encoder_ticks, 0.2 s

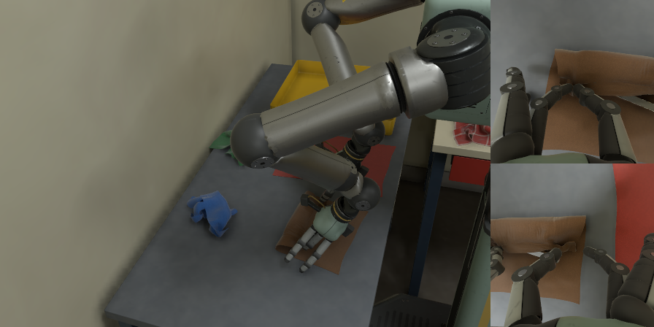R joints 74 -2 -131 114 -69 -54 -57, 331 -17 49, 42 5 -91, -1 -100 -7, 33, tips 0 -26 145, 23 103 129, 0 25 146, -23 102 129. L joints 72 21 -147 120 -27 -77 -105, 342 156 23, 56 0 -83, -5 -100 -4, 0, tips 0 10 145, 23 -84 143, 0 -6 147, -23 -78 145. Torso joints 871. Base. Camera 96 1051 998, 32 -72 -61, -93 -35 -7
2891,2026,555,3347,1260,1430,1395,33,0,-26,145,23,103,129,0,25,146,-23,102,129,2872,2286,380,3417,1737,1176,852,0,0,10,145,23,-84,143,0,-6,147,-23,-78,145,871,0,0,2048

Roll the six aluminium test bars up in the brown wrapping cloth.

2929,2079,599,3384,1302,1511,1365,54,0,-39,145,23,103,129,0,37,146,-23,102,130,2875,2282,375,3416,1741,1177,854,0,0,-9,136,23,-89,140,0,22,130,-23,-77,145,871,0,0,2048
